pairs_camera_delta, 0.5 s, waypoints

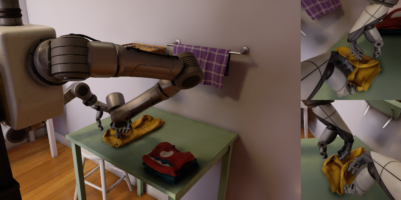R -148 159 1229, -10 91 39, 28 -35 89, 39, tips 14 23 134, 25 78 135, 7 79 136, -11 79 131. L -219 137 1286, 3 96 28, -92 14 -38, 40, tips 14 -23 134, 25 -78 135, 7 -79 136, -11 -79 131. Base. Camera 662, 0 -93 -36

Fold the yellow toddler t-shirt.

R: position x=+2 y=+38 z=+17 grip=-1 thumb thumb_x=+0 thumb_y=+0 thumb_z=+0 index index_x=+0 index_y=+0 index_z=+0 middle middle_x=+0 middle_y=+0 middle_z=+0 ring ring_x=+0 ring_y=+0 ring_z=+0 | L: position x=+4 y=+39 z=+16 grip=+1 thumb thumb_x=+0 thumb_y=+0 thumb_z=+0 middle middle_x=+0 middle_y=+1 middle_z=+0 | base forward=+0 left=+0 turn_left=+0.0
